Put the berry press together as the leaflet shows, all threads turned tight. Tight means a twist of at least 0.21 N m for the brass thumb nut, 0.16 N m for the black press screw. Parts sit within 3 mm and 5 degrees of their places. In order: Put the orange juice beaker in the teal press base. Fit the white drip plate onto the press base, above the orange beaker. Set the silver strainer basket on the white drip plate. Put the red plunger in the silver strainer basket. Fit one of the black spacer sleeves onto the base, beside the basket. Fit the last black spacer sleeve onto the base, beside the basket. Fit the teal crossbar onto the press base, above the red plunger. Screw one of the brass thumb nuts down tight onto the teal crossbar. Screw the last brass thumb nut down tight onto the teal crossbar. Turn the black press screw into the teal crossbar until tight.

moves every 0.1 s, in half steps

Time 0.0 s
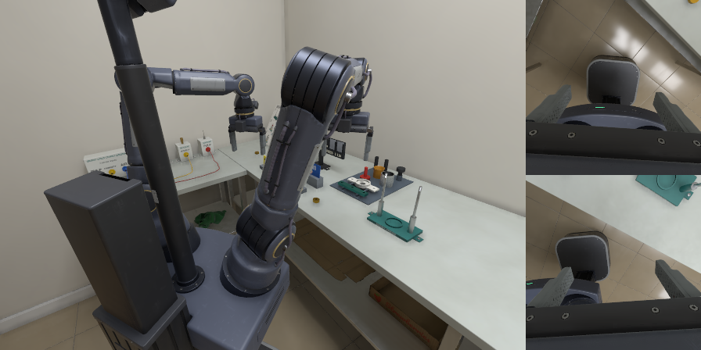C526 R554574422500600500589500455110e519513352 L480580463500600500589500455110e407512436

R497498499 L497498499
B501500498
B503500491
L499500498 B505501482
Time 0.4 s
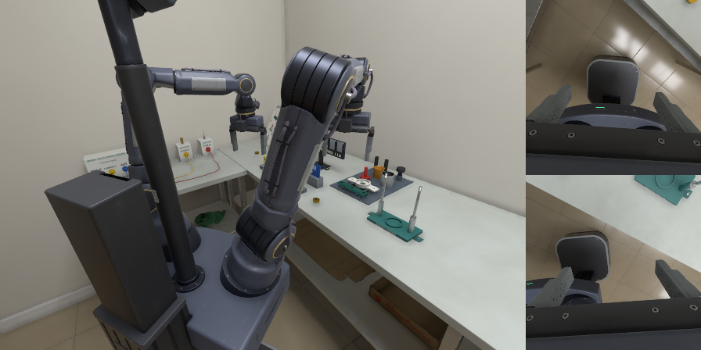C526 R555573421500600500588500453110e519513352 L482580463500600500588500453110e408512437

B508501473
B511502465
B514502457
B516502449
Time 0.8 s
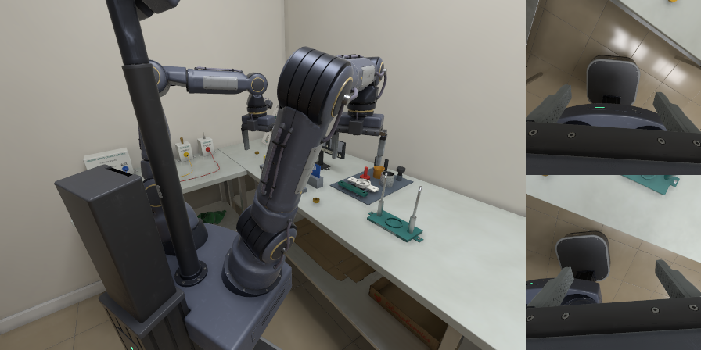C526 R561573413500600500583500444110e517513349 L493580463500600500583500444110e416512444

B518501442
B520502436
B522502429
B523502426
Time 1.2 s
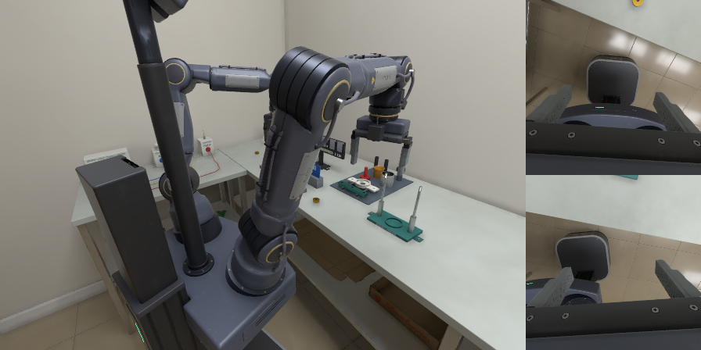C526 R570574398500600500570500429110e514513343 L512580460500600500570500429110e432512456

B524502422
B526502417
B526502418
R496498498 B527502413
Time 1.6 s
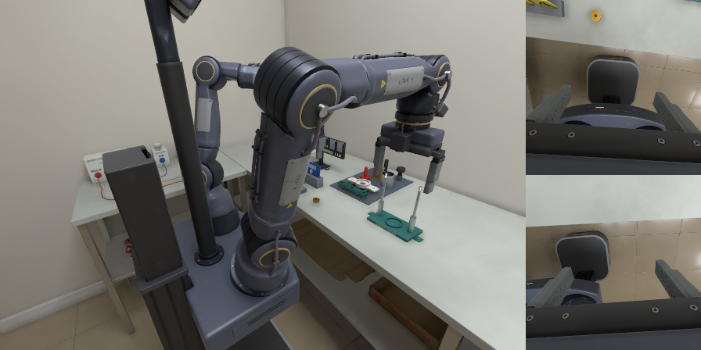C526 R575573376500600500551500414110e509513337 L534580451500600500551500414110e455512466

B526502414
B526502415
B525502419
B525502420
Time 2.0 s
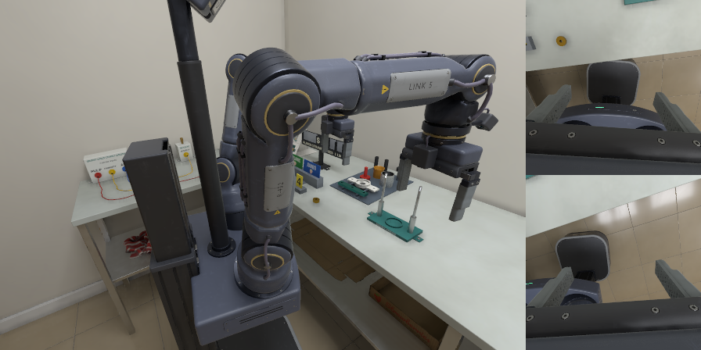C526 R576573354500600500529500404110e502513332 L554580436500600500529500404110e481512470

B524502424
B523502428
B521502433
B517502443
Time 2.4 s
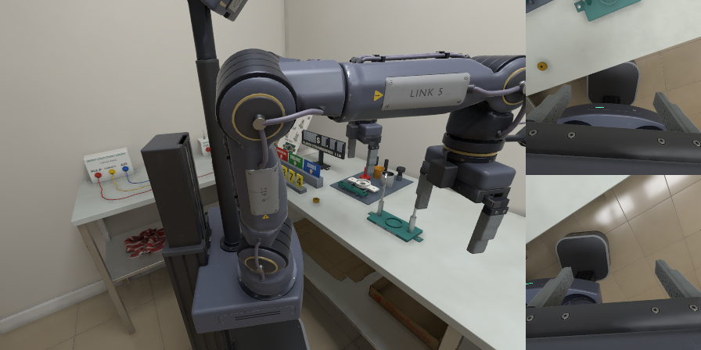C526 R572574336500600500509500400110e495513329 L568580420500600500509500400110e504512468

B515502449
B514502455
B511501464
B509501472
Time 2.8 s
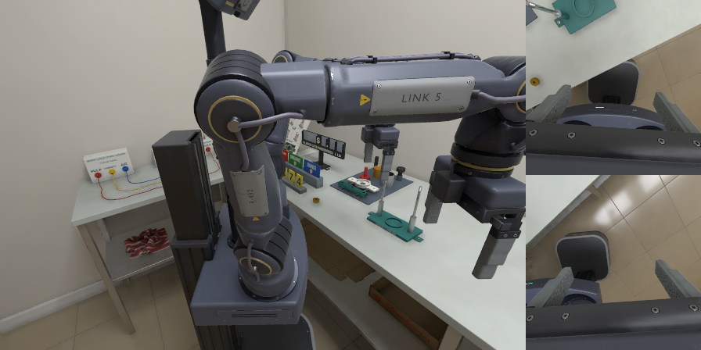C526 R568574325500600500497500400110e490513328 L574580410500600500497500400110e518512465

B506501481
B503501490
hold
hold
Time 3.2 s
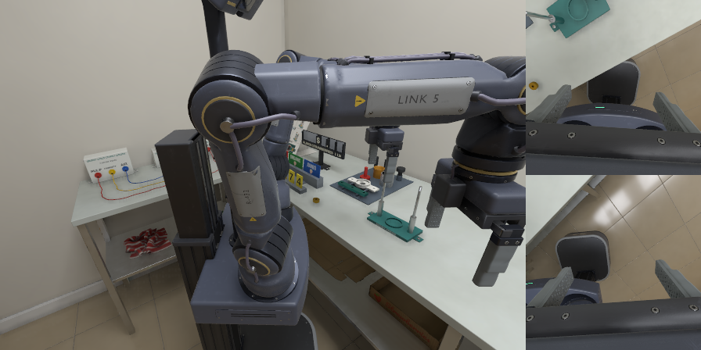C526 R567573323500600500494500400110e489513328 L575580408500600500494500400110e521512464

hold
hold
L512506516500502500460
L525514536500502500460
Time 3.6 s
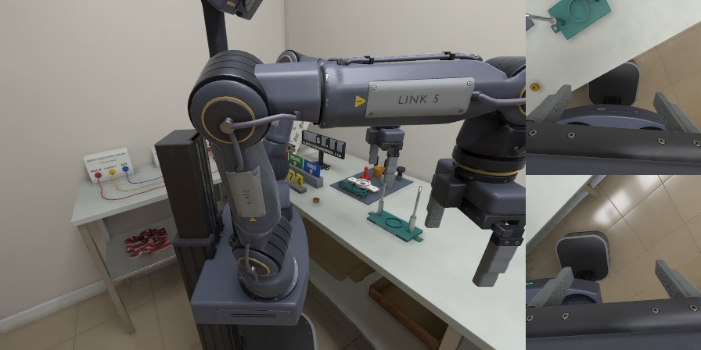C526 R567574323500600500494500400110e489513328 L577581410500600500493500400110e522512464

L548526563500504500460
L567534584499506498500
L578540596499506498465
L579540598500508500500
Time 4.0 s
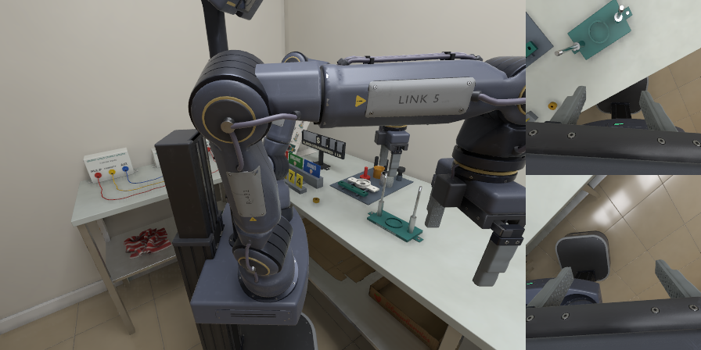C526 R567573323500600500494500400110e489513328 L591589427500600500489500401066e525513467

L580542599500508500500
L579540598500508500500
L580542599502506499500
L579542598501506497500
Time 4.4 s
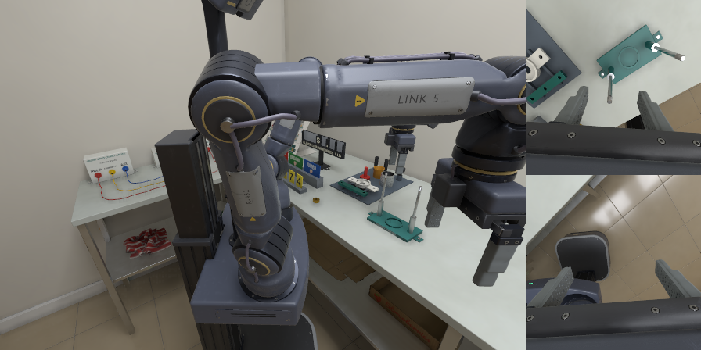C526 R567573323500600500494500400110e489513328 L606596445499600500484500401065e535518469

L576542600501506497500
L568540602499508498500
L552540611500508500500
L534540619502508499500
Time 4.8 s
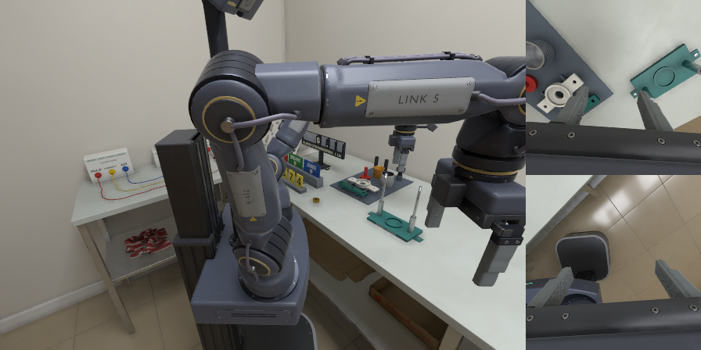C526 R567574323500600500494500400110e489513328 L621606467499600499479499402065e546525474

L525540624501506497500
L522540623499506498500
L522542623500506500500
L522542623502508499500
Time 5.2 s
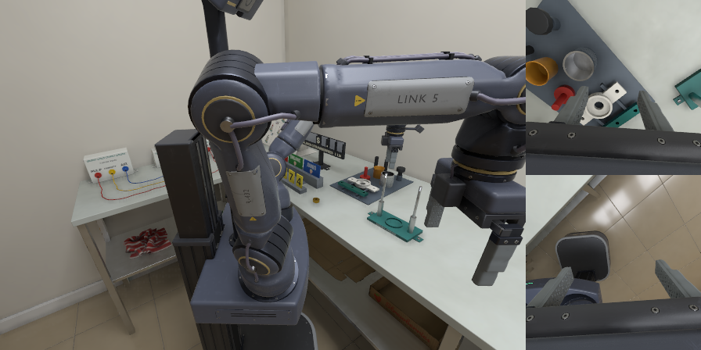C526 R567573323500600500494500400110e489513328 L627616496499600499474499404065e552533482

L522540623502508499500
L523540625502508499500
L523540621500506500500
L520542615500506500500
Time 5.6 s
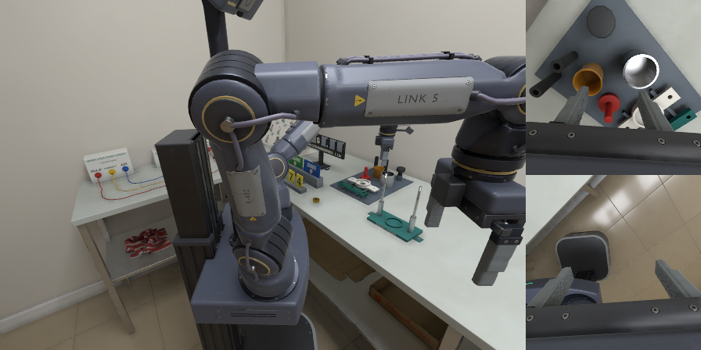C526 R567573323500600500494500400110e489513328 L632625522499600499468499405065e560547492

L513542578
L506536538501502497500
L501518509
L498504501
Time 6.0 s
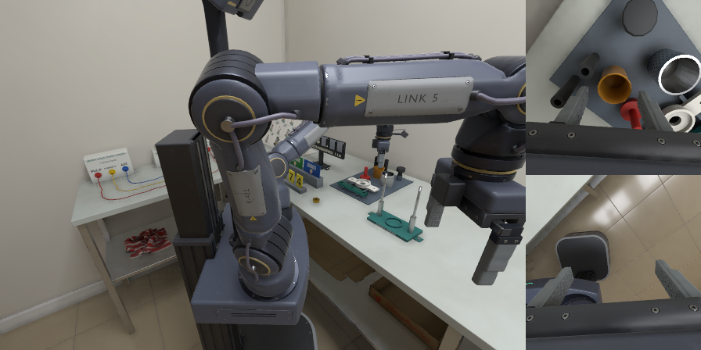C526 R567573323500600500494500400110e489513328 L634631530500600499467499406065e564558498

hold
hold
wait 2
L498496497
hold
